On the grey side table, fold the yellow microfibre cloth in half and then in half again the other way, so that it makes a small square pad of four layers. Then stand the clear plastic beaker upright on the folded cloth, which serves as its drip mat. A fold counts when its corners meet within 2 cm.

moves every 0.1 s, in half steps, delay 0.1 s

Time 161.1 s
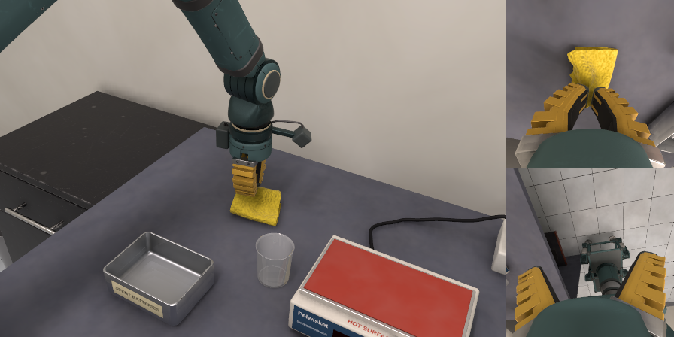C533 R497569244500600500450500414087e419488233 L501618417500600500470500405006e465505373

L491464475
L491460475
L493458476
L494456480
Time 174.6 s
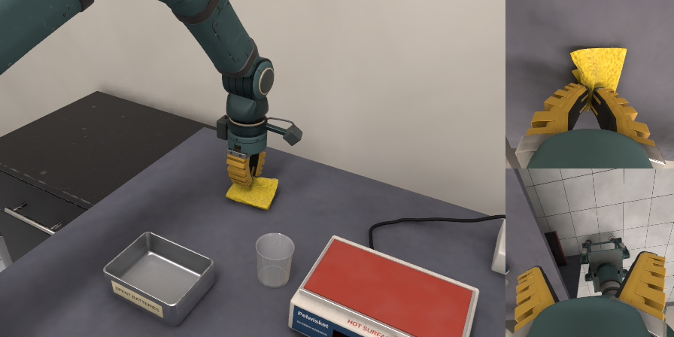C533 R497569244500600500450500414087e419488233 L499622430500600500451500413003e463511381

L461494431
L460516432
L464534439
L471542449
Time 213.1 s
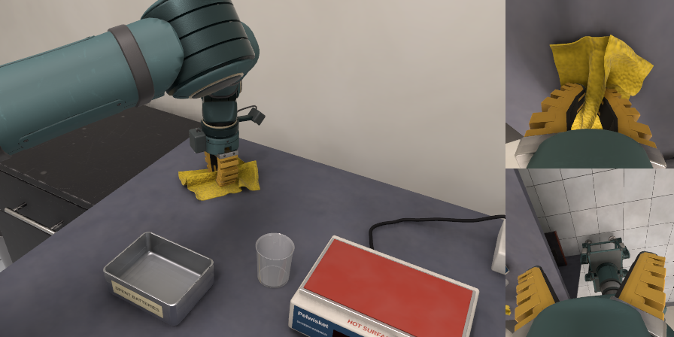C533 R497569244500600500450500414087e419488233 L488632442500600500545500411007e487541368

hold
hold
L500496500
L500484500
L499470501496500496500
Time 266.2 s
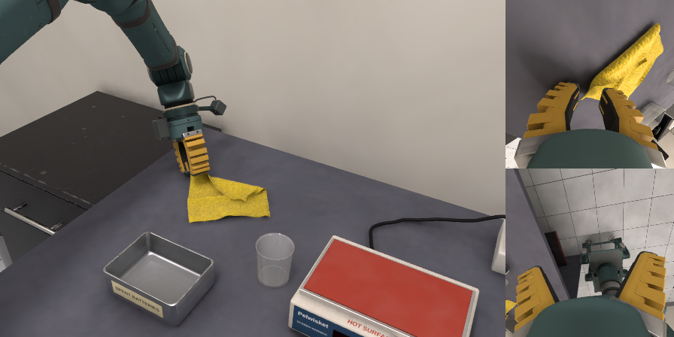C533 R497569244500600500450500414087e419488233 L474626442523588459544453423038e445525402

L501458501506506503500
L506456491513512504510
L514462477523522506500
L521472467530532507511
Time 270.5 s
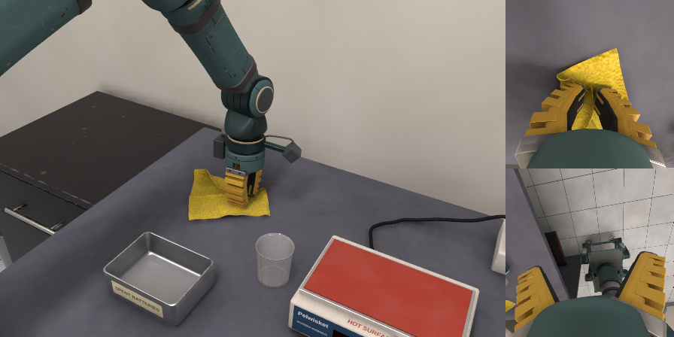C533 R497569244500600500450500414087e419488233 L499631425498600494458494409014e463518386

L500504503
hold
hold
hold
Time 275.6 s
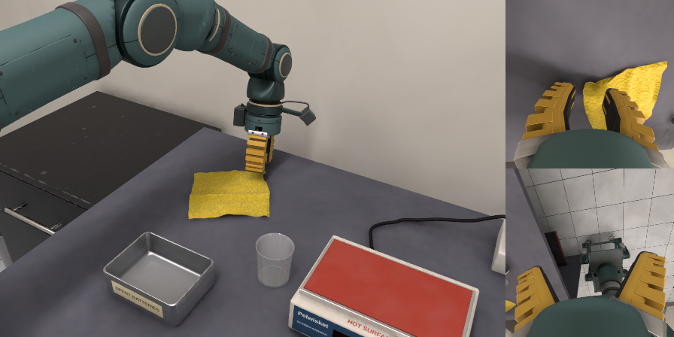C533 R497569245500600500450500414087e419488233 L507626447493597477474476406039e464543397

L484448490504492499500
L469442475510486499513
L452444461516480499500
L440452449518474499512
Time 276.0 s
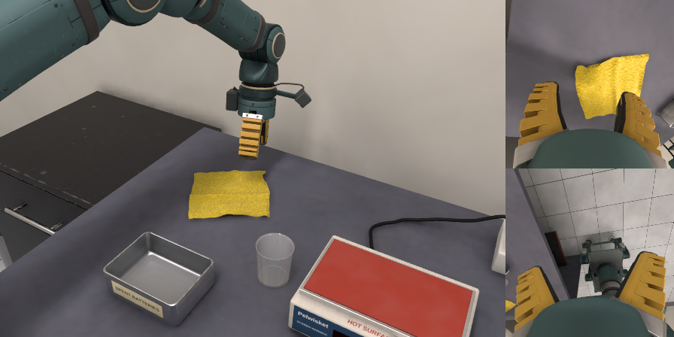C533 R497569244500600500450500414087e419488233 L501615443496598483483483403068e461523392

L430456445518470499500
L430458442518470499507
L439464451517476500500
L455472461514480500500
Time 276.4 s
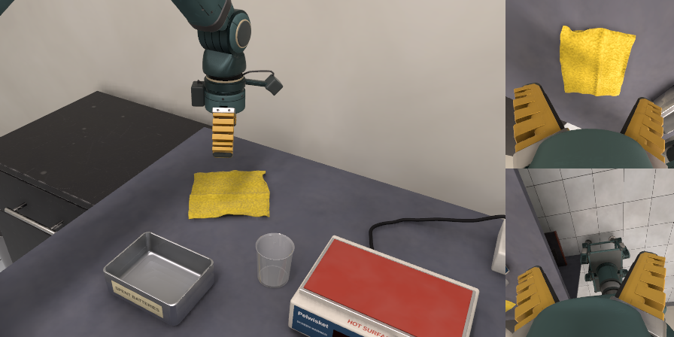C533 R497569244500600500450500414087e419488233 L489607432500600495501495400087e455505383

L474486477
L489496492501496501500
hold
L500500500
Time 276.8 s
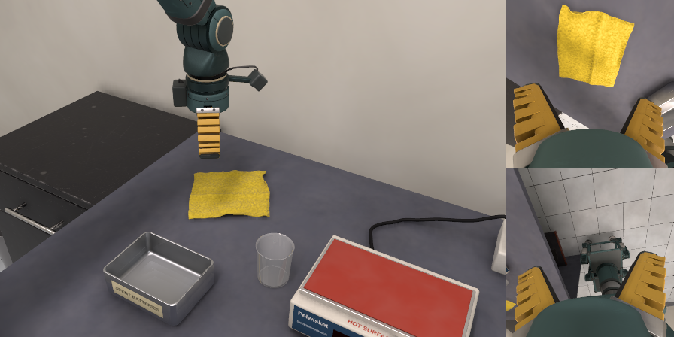C533 R497569245500600500450500414087e419488233 L484604428500600500508500400087e451496377

hold
L503504500500492500500
L504510501500480500494
L507518501500466500500
L510522501500456500489
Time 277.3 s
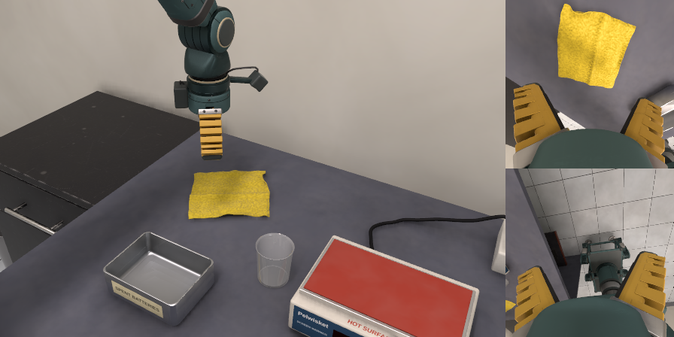C533 R497569244500600500450500414087e419488233 L484605429500600500517500402087e452498378

L513526501500448500500
L513528501500444500495
L513530501500442500500
L511528500500442500495
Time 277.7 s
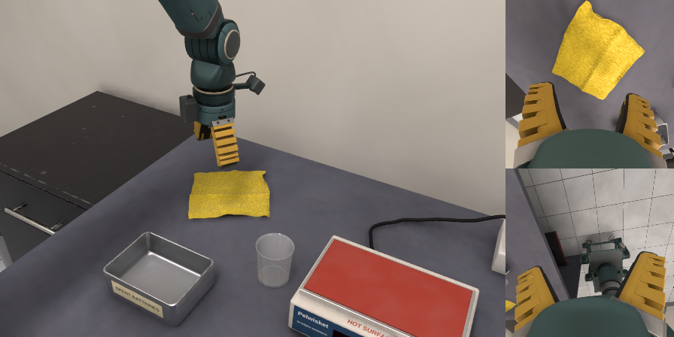C533 R497569244500600500450500414087e419488233 L487611429500600500553500415073e457502378

L511528500500442500500
L513528501500444500494
L513530501500442500500
L513530501500442500494
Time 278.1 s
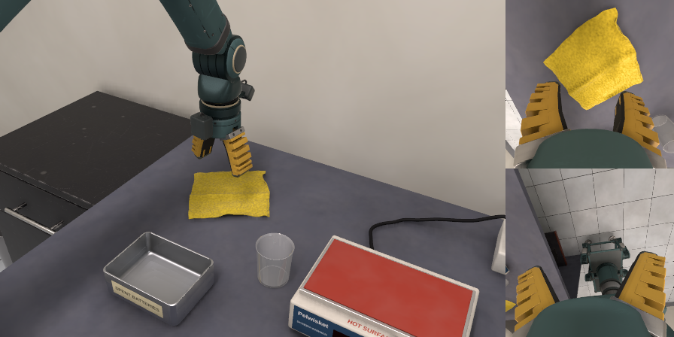C533 R497569244500600500450500414087e419488233 L490617429500600499583500444064e463507378

L513528501501442499500e531526491
L511528500500442500496
L511526500500448500500
L510524501500456500500
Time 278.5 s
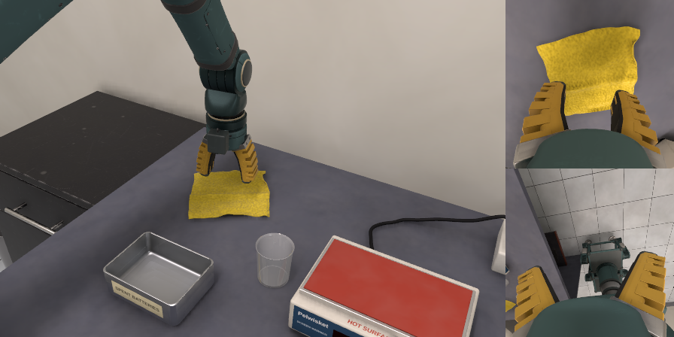C533 R497569244500600500450500414087e419488233 L492623429500600499599500483057e469513377

L506524503501468501500
L503526500500484500500
L501530499
L500532500
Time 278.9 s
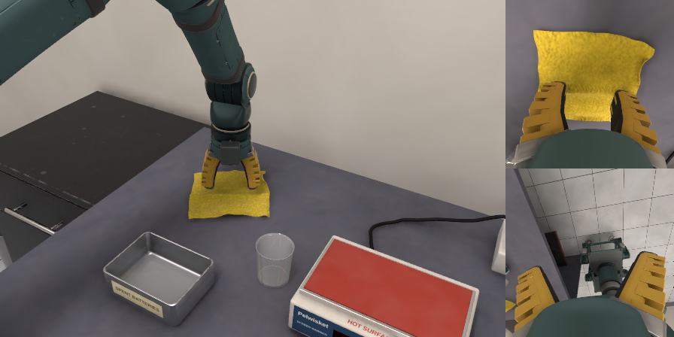C533 R497569244500600500450500414087e419488233 L493628429500600500600500502057e471517377

L500522500
L500508500
L499504499500500500500
hold
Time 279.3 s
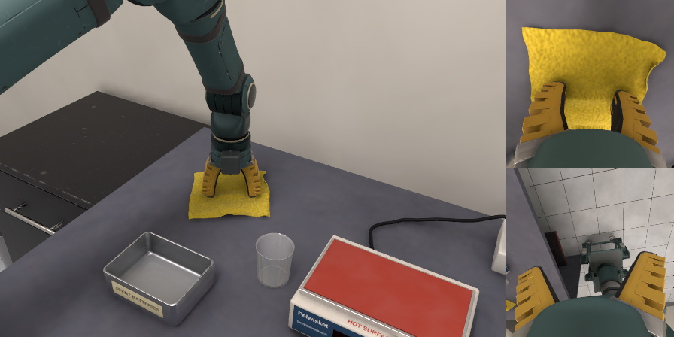C533 R497569244500600500450500414087e419488233 L493631429500600500600500502057e472519378

hold
L500498500
L500492500
L499490499
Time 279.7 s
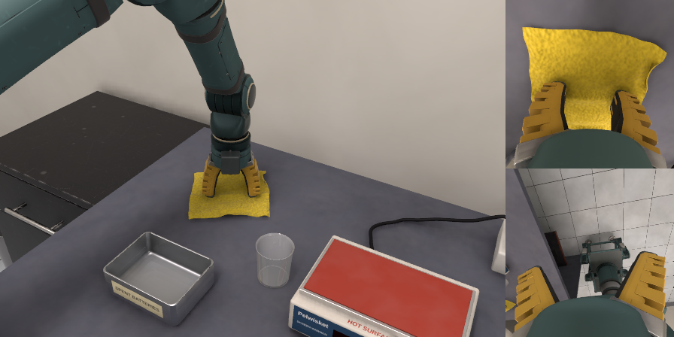C533 R497569244500600500450500414087e419488233 L493631430500600500600500502057e472519378

L496494499
L497500500
L499506501
L500510500
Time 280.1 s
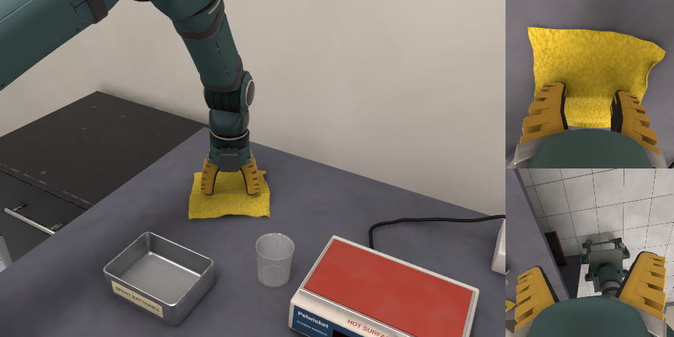C533 R497569244500600500450500414087e419488233 L493630429500600500600500502057e471518378

L500508500
L500504500
L500504500500500500494
hold
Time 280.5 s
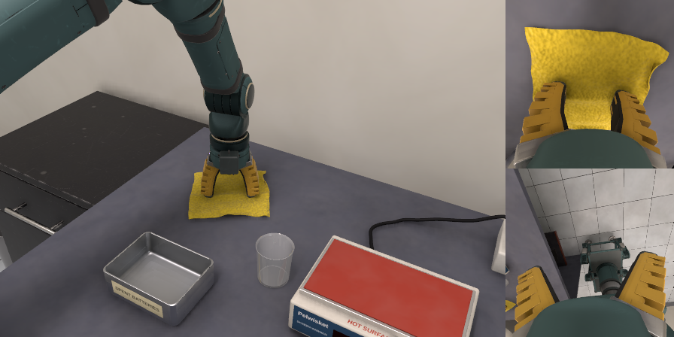C533 R497569244500600500450500414087e419488233 L493631429500600500600500502057e472519378

L500502500
hold
hold
L500504500500500500494
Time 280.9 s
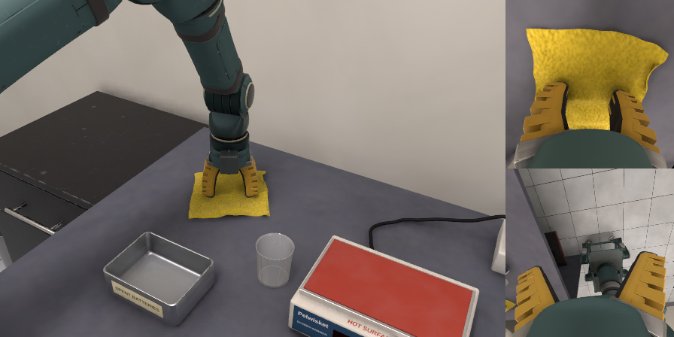C533 R497569244500600500450500414087e419488233 L493631430500600500600500502053e472519378

hold
L501504499500500500494
hold
hold
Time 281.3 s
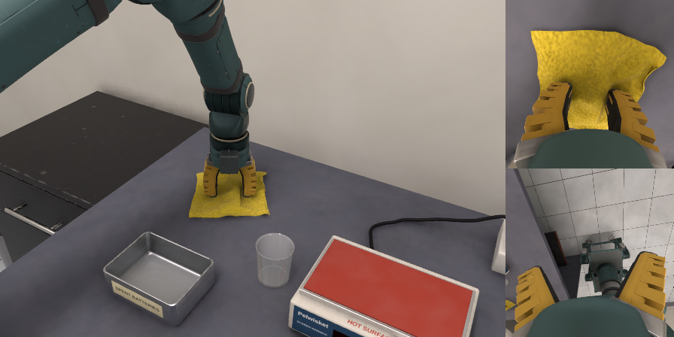C533 R497569244500600500450500414087e419488233 L493631430500600500600500502044e472519378

hold
L500504500500500500493
hold
L500504500500500500494
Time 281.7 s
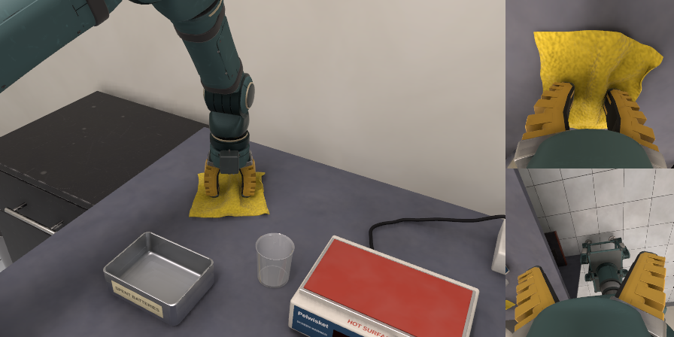C533 R497569244500600500450500414087e419488233 L493631430500600500600500502039e472519378

hold
L500504500500500500494
hold
hold
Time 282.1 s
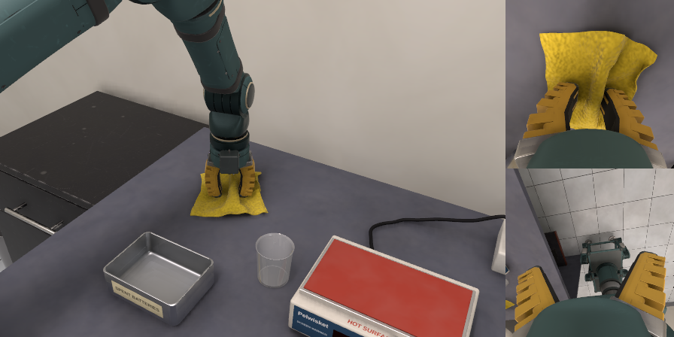C533 R497569244500600500450500414087e419488233 L493631430500600500600500503031e472519378

hold
L499504499500500500505
hold
hold
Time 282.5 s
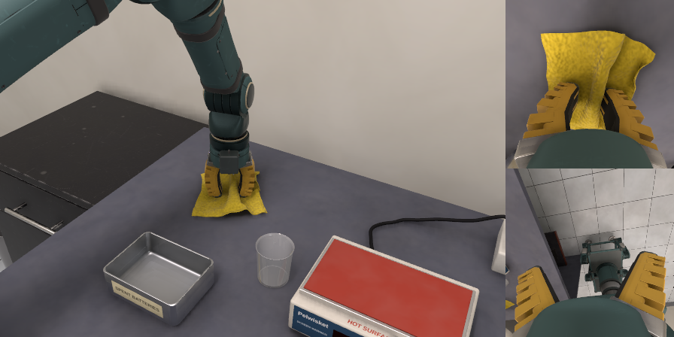C533 R497569244500600500450500414087e419488233 L493631429500600500600500503030e472519378

hold
hold
hold
L500504500500500500505
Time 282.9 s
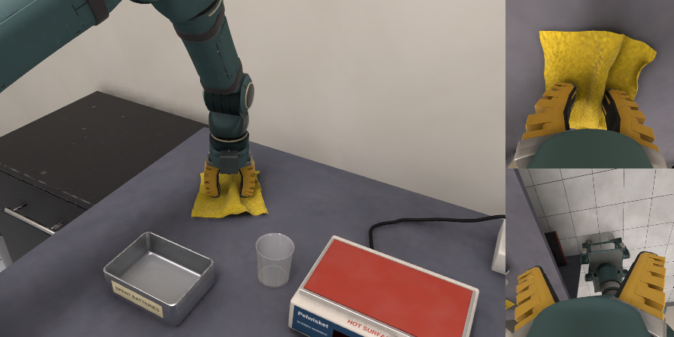C533 R497569244500600500450500414087e419488233 L493631429500600500600500503037e472519378

hold
L500504500500500500506
hold
L500504500500500500504
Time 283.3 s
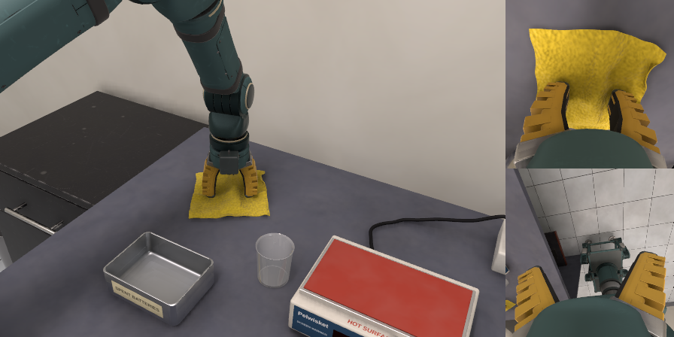C533 R497569244500600500450500414087e419488233 L493631429500600500600500503051e472519378

hold
L500500500
L500494500
L501484496500500500490
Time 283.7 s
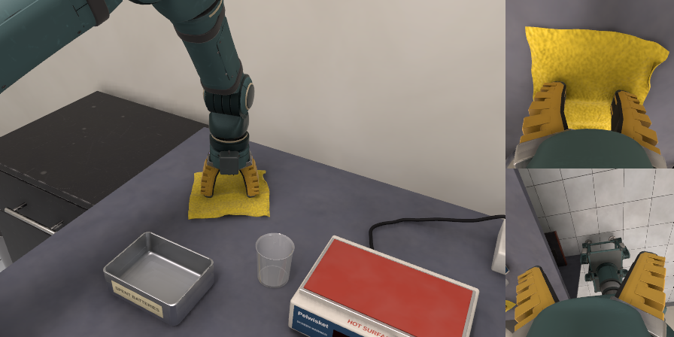C533 R497569244500600500450500414087e419488233 L493631429500600500600500503057e472518378

L500478483
L500480469500500500477
L500490458
L500500458500500500473
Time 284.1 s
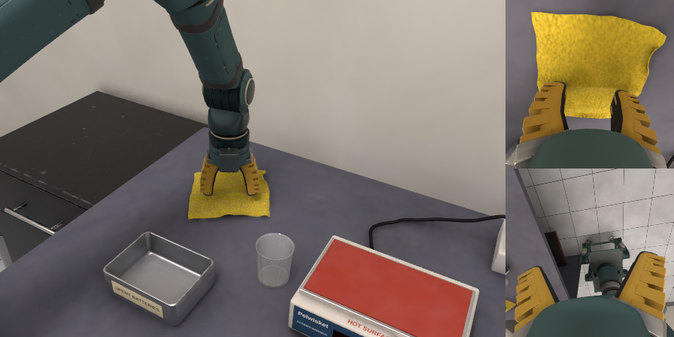C533 R497569244500600500450500414087e419488233 L493627424500600500600500503040e471513374

L498510465
L498514476
L500514489
L501512496
